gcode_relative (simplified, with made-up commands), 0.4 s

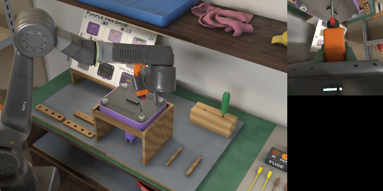R 304 -432 1159, 77 32 -56, -38 92 0, 42. Camera -757 -458 1908, 79 1 -61, 1 -100 -1

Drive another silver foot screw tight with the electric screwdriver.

G91 G1 X0.7 Y0.3 Z4.9 A0.0 B0.0 C0.0 S31.6
